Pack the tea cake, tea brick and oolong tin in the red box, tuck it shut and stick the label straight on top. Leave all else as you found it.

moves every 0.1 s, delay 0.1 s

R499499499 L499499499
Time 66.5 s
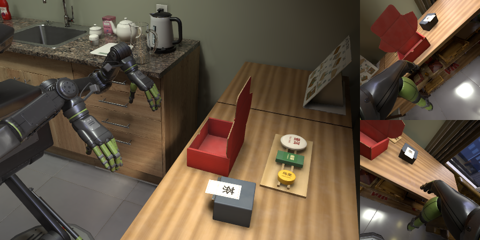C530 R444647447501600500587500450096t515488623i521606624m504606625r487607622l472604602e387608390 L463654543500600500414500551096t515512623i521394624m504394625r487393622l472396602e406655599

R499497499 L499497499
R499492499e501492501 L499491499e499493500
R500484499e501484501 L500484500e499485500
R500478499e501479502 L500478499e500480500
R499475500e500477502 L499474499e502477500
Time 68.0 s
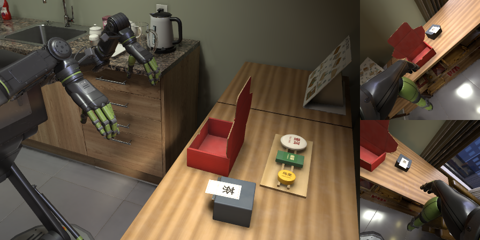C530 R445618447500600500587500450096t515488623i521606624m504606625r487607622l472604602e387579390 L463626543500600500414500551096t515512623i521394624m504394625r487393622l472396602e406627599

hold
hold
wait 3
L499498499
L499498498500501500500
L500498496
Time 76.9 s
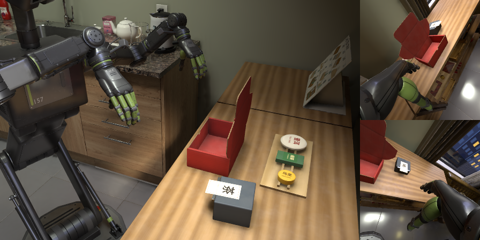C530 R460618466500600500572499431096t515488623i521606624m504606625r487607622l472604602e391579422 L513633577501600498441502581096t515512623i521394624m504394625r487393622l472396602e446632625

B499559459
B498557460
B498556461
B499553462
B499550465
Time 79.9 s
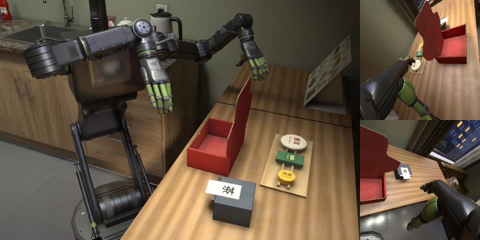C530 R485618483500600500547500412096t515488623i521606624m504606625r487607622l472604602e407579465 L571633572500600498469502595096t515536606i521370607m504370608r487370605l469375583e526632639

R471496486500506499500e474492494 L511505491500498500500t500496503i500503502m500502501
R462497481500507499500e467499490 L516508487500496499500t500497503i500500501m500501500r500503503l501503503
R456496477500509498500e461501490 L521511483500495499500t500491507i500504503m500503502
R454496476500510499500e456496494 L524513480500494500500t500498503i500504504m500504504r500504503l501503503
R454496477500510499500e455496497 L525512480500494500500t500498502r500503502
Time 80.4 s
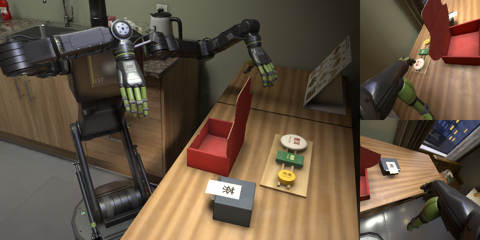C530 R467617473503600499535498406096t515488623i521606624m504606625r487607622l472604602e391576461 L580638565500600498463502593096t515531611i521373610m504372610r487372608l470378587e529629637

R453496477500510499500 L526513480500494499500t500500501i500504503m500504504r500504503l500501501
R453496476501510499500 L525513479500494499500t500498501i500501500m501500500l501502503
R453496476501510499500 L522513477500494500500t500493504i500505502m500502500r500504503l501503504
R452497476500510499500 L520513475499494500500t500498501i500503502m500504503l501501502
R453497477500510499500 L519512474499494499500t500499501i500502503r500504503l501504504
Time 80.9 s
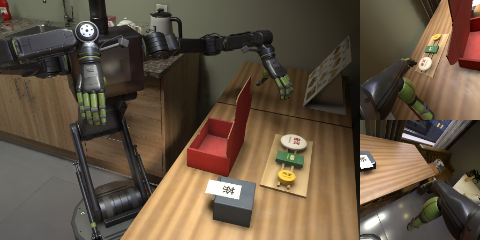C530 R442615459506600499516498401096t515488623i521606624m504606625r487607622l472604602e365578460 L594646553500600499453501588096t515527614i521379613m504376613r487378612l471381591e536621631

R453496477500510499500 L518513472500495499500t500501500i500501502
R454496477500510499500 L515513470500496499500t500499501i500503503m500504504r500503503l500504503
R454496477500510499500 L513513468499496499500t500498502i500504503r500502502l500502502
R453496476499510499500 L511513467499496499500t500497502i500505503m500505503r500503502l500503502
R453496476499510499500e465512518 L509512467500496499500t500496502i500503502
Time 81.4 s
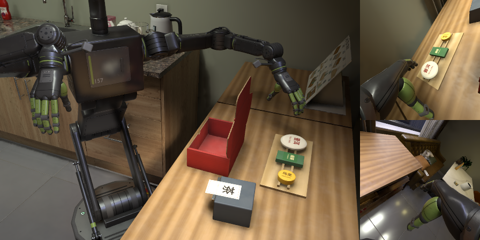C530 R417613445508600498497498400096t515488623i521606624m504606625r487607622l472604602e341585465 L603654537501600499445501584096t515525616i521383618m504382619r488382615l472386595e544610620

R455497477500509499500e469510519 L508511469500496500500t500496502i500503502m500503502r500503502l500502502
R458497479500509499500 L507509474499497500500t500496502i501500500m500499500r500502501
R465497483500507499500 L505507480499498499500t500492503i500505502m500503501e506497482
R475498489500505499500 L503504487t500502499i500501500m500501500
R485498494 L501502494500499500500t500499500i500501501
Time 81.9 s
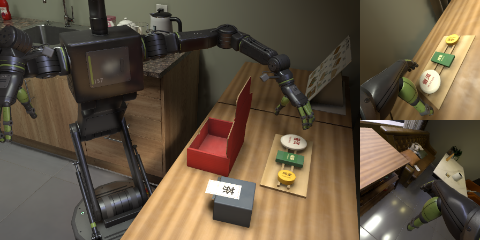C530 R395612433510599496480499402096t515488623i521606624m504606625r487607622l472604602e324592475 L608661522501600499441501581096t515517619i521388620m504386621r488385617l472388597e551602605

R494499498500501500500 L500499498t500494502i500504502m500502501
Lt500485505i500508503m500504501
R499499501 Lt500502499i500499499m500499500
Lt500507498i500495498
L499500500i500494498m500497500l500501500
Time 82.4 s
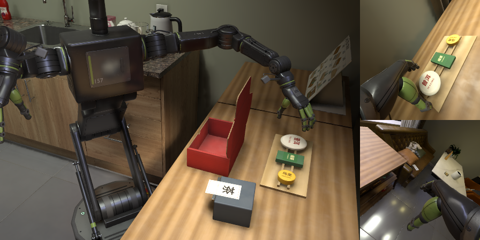C530 R393612432510599496479499402096t515488623i521606624m504606625r487607622l472604602e323593476 L608661522501600499440501580096t515513621i521391621m504388621r488385617l472388597e551602604

L501504498
L504510495
L506518491
L507523489t500499500m500501500r500501501l500500501
L506523492499500499500l500501501
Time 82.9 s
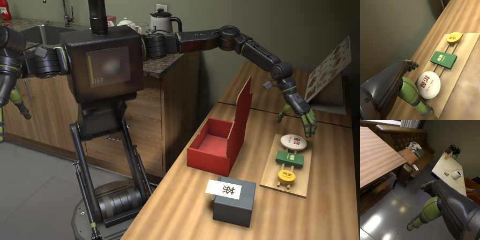C530 R393611432510599496479499402096t515488623i521606624m504606625r487607622l472604602e323593476 L610668519501600499440501580096t515520619i521387620m504386621r488385617l472389597e552602599

L504520496l500500501
L501519498
L499517500
L499514501
L499509500
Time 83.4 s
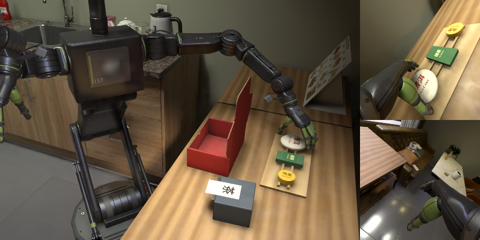C530 R393611432510599496479499402096t515488623i521606624m504606625r487607622l472604602e323593476 L612680517501600498440502580096t515519619i521387620m504387621r488386618l472389597e553606593

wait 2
L499499501
hold
Lt500494504i500510505m500509504r500510504l500508505
Lt500490505i500512505m500512504r500513504l500510506
Lt500489505i500513505m500511504r500512503l500509506
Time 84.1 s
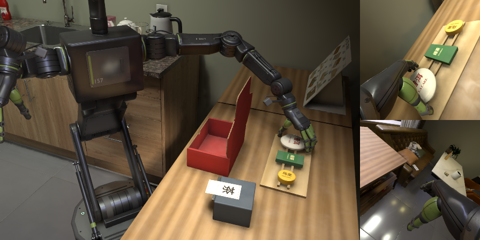C530 R393611432510599496479499402096t515488623i521606624m504606625r487607622l472604602e323593476 L612681516501600498440502580096t515518620i521388621m504388622r488388619l472390598e553606592

Lt500488503i500510502m500510501r500511501l500507504
Lt500502499i500503500m500505500r500505500
Lt501501500i500502501m500499500r500504500l501504502
Lt500496501i500503501m500499500
Lt500489503i500504501m500500501
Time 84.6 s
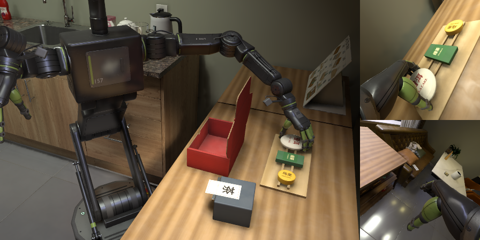C530 R393612432510599496479499402096t515488623i521606624m504606625r487607622l472604602e323593476 L612681516501600498440502580096t515513623i521400625m504400625r488403622l472402606e553606592

Lt500491502i500505501m500502500
Lt500490503i500509501m500505500r500503500l500503501
Lr500502500
hold
Li499507501m500502500
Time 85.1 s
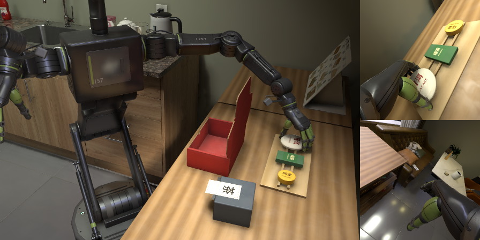C530 R393612432510599496479499402096t515488623i521606624m504606625r487607622l472604602e323593476 L612681516501600498440502580095t515511623i521401625m504401625r488405622l473406607e553606592

L499496501
L499491501
L498481502
L496468504
L493460511500501500500
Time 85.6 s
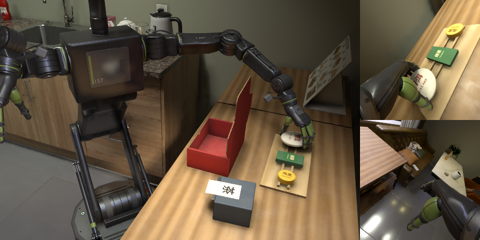C530 R393612432510599496479499402096t515488623i521606624m504606625r487607622l472604602e323593476 L611676517501600498440502580095t515511623i521401625m504401625r488405622l472406607e553605594

L489462524500502500500
L486467536500504500500
L484472542500504500500
L483474543500504500500
L481475542501505501500
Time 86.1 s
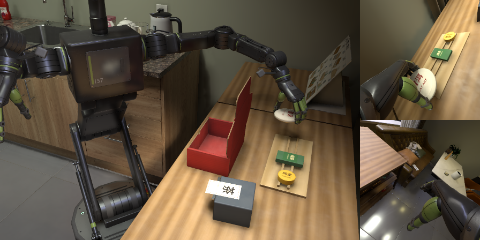C530 R393611433510599496479499402096t515488623i521606624m504606625r487607622l472604602e323593476 L605658534502600498444503583095t515511623i521401625m504401625r488405622l472406607e548606614

R499500500 L478475541501505501500e480519534
L474475539500506500500e479523531
L471475536500508500500e479523526
L467476534501509501500
L463476530500510501500
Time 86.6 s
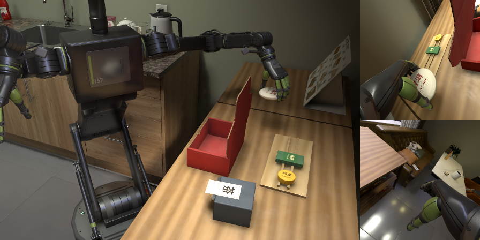C530 R393611433510599496479498402096t515488623i521606624m504606625r487607622l472604602e323593476 L592645555502600498454503589095t515511623i521401625m504401625r488405622l472406607e536617632

L459476525500510500500
L458476518501509500500
L458476508501504501500e491507507
L460476496500498501500e497504502
L464477485500490501500e504497497
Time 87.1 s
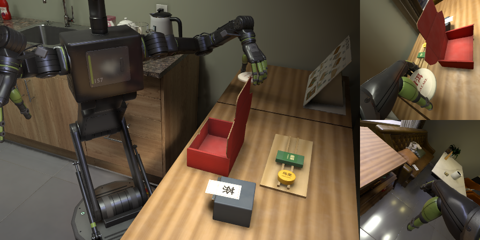C530 R393611433510599496479498402096t515488623i521606624m504606625r487607622l472604602e323593476 L568631564502600497464503593095t515511623i521401625m504401625r488405622l472406607e527625641

L467478476501484501500e512489492
L469478469501483501500
L468479465500483501500
L469479465500482501500
L470481465500482501500t500491502i500507501r500502500
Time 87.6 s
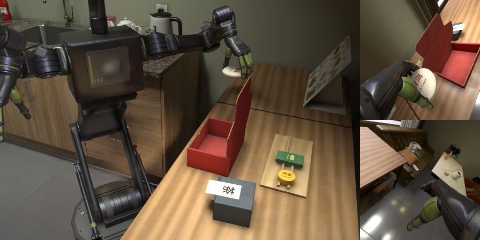C530 R393611433510599496479498402096t515488623i521606624m504606625r487607622l472604602e323593476 L551620548502600499436502577095t515511623i521401625m504401625r488405622l472406607e538613631

L472487466499482501500
L475496466499483500500
L478507465500486500500
L481519464500489501500
L485530466500492501500e510487464
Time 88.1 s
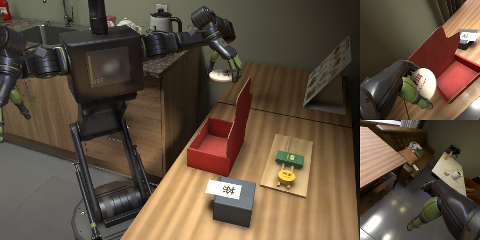C530 R393612433510599496479498402096t515488623i521606624m504606625r487607622l472604602e323593476 L539619530502600499418502557094t515510623i521402625m504401625r488405621l472406607e548601612

L489537469499494500500e506492467
L492539471499494500500e505495467
L493540472500494500500e505500464
L493541472500494500500
L492540472499495500500
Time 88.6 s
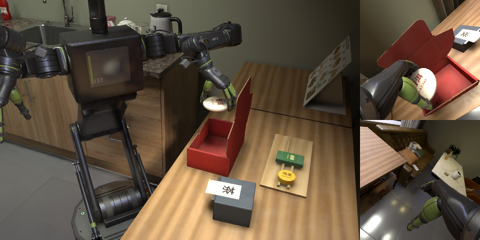C530 R393612432510599496479499402096t515488623i521606624m504606625r487607622l472604602e323593476 L533641513502600500412502547094t515510623i521402625m504401625r488405621l472406607e552597591

L493536474499495500500
L494530480500496500500
L496520487499497500500
L497510493499498500500
L499503498
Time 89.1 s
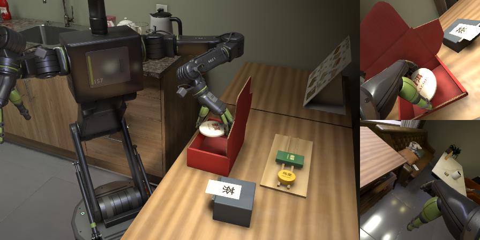C530 R393612432510599496479499402096t515488623i521606624m504606625r487607622l472604602e323593476 L530658501502600499408502540094t515510623i521402625m504401625r488405621l472406607e553602573

hold
hold
hold
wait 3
L501499502
hold
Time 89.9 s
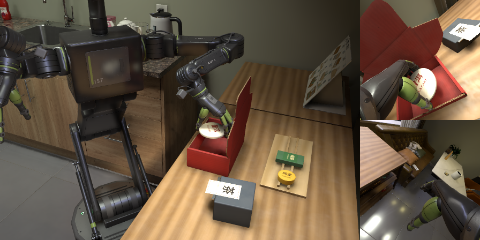C530 R393612432510599496479499402096t515488623i521606624m504606625r487607622l472604602e323593476 L530658501502600499408502540094t515510623i521402625m504401625r488405621l472406607e553602573

L500499501
hold
hold
L501502498
L502507494
L503517491500501500500e499505492
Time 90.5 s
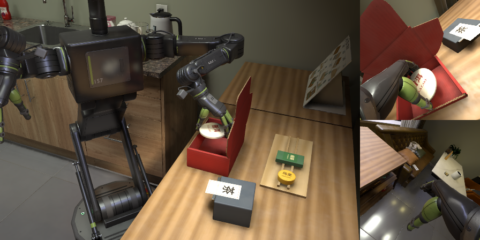C530 R393612432510599496479499402096t515488623i521606624m504606625r487607622l472604602e323593476 L531659501502600499408502540094t515510623i521402625m504401625r488405621l472406607e553602572

L503528491e499508491
L502535494500501500500e499513491
L500537498e498515492
L500531501
L500522501
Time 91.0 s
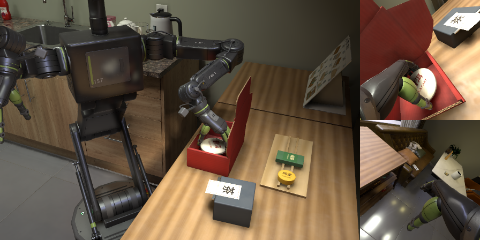C530 R393612432510599497479499402096t515488623i521606624m504606625r487607622l472604602e323593476 L532675496502600500409501541094t515510623i521402625m504401625r488405621l472406607e552608568

L500515501
L500510501
L500505501
L500501501
hold
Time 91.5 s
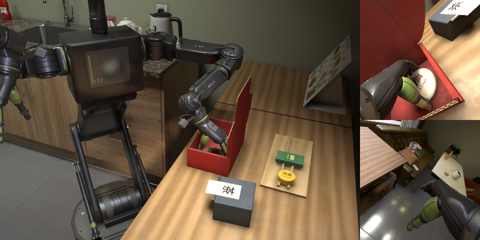C530 R393612432510599496479499402096t515488623i521606624m504606625r487607622l472604602e323593476 L532684497502600499409502541094t515510623i521402625m504401625r488405621l472406607e551612567

hold
L500499501t499495502i500504501
Lt500499500i500501500m500501500r500501500
Lt500502500i500498500m500498500r500498500l500498500
Lt500503499i500496500m500496500r500496500l500497499
Lt500505498i500492499m500491499r500488500l500492496
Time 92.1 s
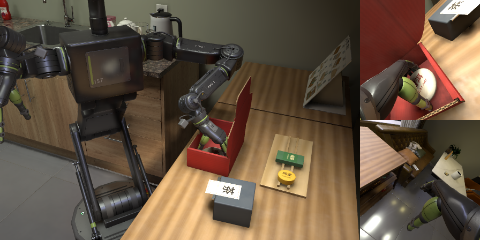C530 R393612432510599496479499402096t515488623i521606624m504606625r487607622l472604602e323593476 L532684497502600499409502541096t515513623i521399625m504399625r488404621l472404607e551612567

Li500491497m500491498r500486498l500487493
Lt500502499i500494498
Lm500497499
Lt500499500r500499500
Li500501500l499498499
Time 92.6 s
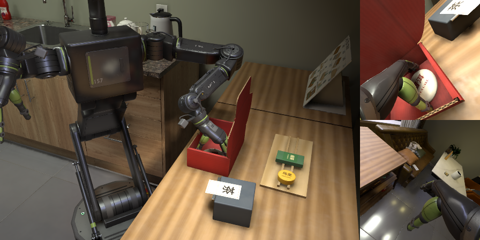C530 R393612432510599496479499402096t515488623i521606624m504606625r487607622l472604602e323593476 L532684497502600499409502541096t515516621i521390623m504392624r488390620l473393600e551612567

hold
Lm500498500
Ll500501500
L500496501l500501500
L500490501l500501500
L500481501
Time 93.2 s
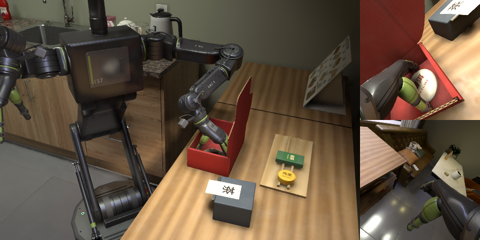C530 R393612432510599496479499402096t515488623i521606624m504606625r487607622l472604602e323593476 L532683497502600499409502541096t515515621i521391623m504390624r488390620l472393600e551612567

L499467502
Re500499500 L499456502e501480506
L499450504m500501500e501475507
L500449510501502499500t500499500i500501500m500502500r500502501l500501502
L502452520502507498500t500493502i500504501m500503500
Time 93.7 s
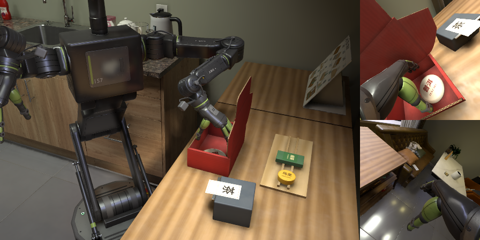C530 R393612432510599496479499402096t515488623i521606624m504606625r487607622l472604602e323592476 L531664497502600499409502541096t515515621i521391623m504390624r488390620l472393600e552603570

L504456529503512498500t500497502i500503502m500504502r500503501l500503502
L505458534503513498500t500491503i500504502m500502501
L506459535503513498500t500503499i500499500l500501501
L506459535503513498500t500496501i500502500m500501500r500503500l500501501
L505459535503513498500t500487503i500509503m500508501r500504500l500503502
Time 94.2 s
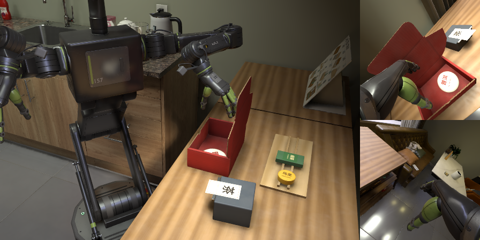C530 R393612433510599496479499402096t515488623i521606624m504606625r487607622l472604602e323593476 L534640512506600503419503558096t515508624i521395624m504394625r488393621l472396602e553597590

L506460535504513498500t500500501i500502501m500504501
L509463536504513498500t500501500i500503501m500505500r500504500
L515468538503513498500t500499500i500502500m500499500l500502501
L522476541502513498500t500486502i499506501m500502500r500503500l500502501
L529486541502510499500t500498500i500498499l501500500
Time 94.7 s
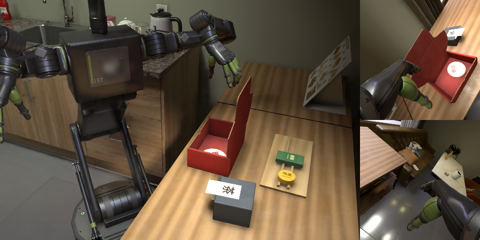C530 R393612432510599497479499402096t515488623i521606624m504606625r487607622l472604602e323593476 L539619532511599506436502577091t515507624i521402627m504400625r488399621l472399604e548601613

L534494540501508499500t500502499i500495498m500503500r500502500l500499499e480530535
L537501538500507499500
L538505536500507500500t500502499m500502500r500502500l500503502
L540507533501508500500
L543510526501508499500t500498500i500494498m500502500r500502500
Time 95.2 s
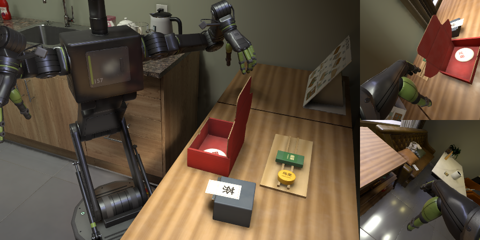C530 R393611433510599496479499402096t515488623i521606624m504606625r487607622l472604602e323593476 L558617554513599505449502586085t515504625i521405627m504402626r488402621l472399604e537616632

L545515513500509499500t500490502i500497500m500503500l500502501e495507504
L546520500500510499500t500498500i500493498m500502500r500502500l500499500
L544523486500510499500i500497499l500501501
L540524476501510499500i500501499m500501500l500502501
L537524471500510499500
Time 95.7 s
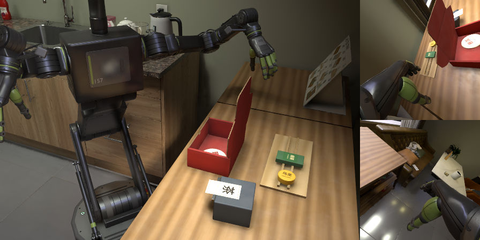C530 R393611433510599496479498402096t515488623i521606624m504606625r487607622l472604602e323593476 L585628557513599503467502594083t515500625i521400626m504405626r488404621l472402606e536616632

L534524468500509499500t500499500i500503500r500501500
L530524465500509499500t500499500i500503500m500501500
L523524460500511499500t500494501i500502501m500502500
L514523455499513499500t500500499i500500499m500501500
L505521451499514499500t500496500i500501500
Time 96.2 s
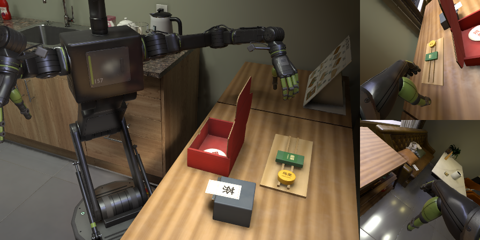C530 R393611433510599496479498402096t515488623i521606624m504606625r487607622l472604602e323593476 L601641541513599501483501599079t515500625i521405626m504406626r488405621l472404607e545608620

L496519449499514499500t500489500i500505500m500503499
L491518449499514499500t500502500i500501500m500499500e512487458
L489517450499514500500m500499500
L490515451499513500500
L490516455499512499500
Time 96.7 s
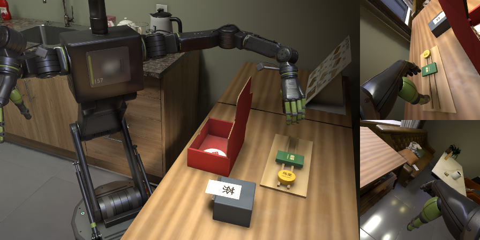C530 R393611432510599496479498402096t515488623i521606624m504606625r487607622l472604602e323593476 L600652514513599496509503600075t515497625i521407626m504407625r488405621l472404607e552601598

L491513462499511499500
L494508475499507500500
L496504486499504500500
hold
hold
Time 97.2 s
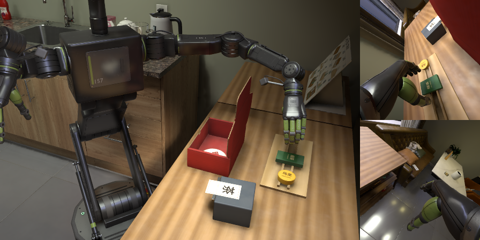C530 R393612432510599496479499402096t515488623i521606624m504606625r487607622l472604602e323593476 L597659496512599493526504597078t515500624i521406626m504406625r488405621l472404607e553603580

hold
hold
L500503498
L502509495t500499500i500499500r500501501l500501500
L504516492500501500500t501500500i501500500
